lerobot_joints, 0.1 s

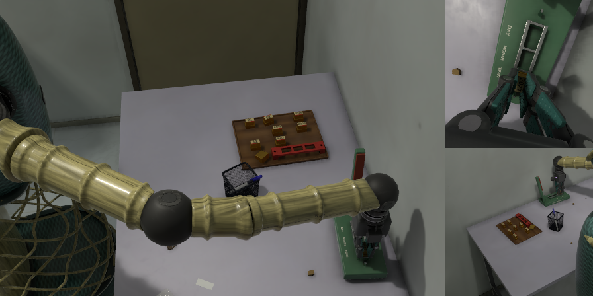R joints 92 53 73 53 -80 -79 -73, 881 -668 71, 0 0 -100, 95 -32 0, 15. Torso joints 586. Base. Camera 334 -1285 1340, 19 63 -75, 94 -34 -5
{"j1.pos": 92.3, "j2.pos": 53.3, "j3.pos": 73.4, "j4.pos": 52.8, "j5.pos": -79.9, "j6.pos": -79.2, "j7.pos": -72.9, "grip.pos": 13, "t1.pos": 585.7, "forward.pos": 0.0, "left.pos": 0.0, "turn_left.pos": 0.0}

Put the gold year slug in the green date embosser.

{"j1.pos": 92.2, "j2.pos": 53.4, "j3.pos": 73.4, "j4.pos": 53.0, "j5.pos": -79.9, "j6.pos": -79.0, "j7.pos": -73.3, "grip.pos": 30, "t1.pos": 585.6, "forward.pos": -0.1, "left.pos": 0.0, "turn_left.pos": 0.0}
